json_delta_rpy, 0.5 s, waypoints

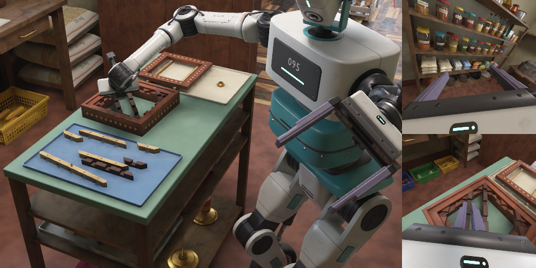R 446 -599 50, -12 -71 -70, -99 17 0, 13. L 424 425 440, 95 8 -29, 20 -88 44, 128. Base. Camera 885 931 967, -38 -73 -57, -89 45 1

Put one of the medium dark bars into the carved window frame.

{"right": {"position": {"x": 0.3, "y": 0.1, "z": 2.0}, "rotation": {"roll": 0.1, "pitch": 0.0, "yaw": 0.0}, "grip": 0.22}, "left": {"position": {"x": 0.3, "y": -0.3, "z": 0.0}}, "base": {"forward": -0.3, "left": 0.0, "turn_left": 0.0}}
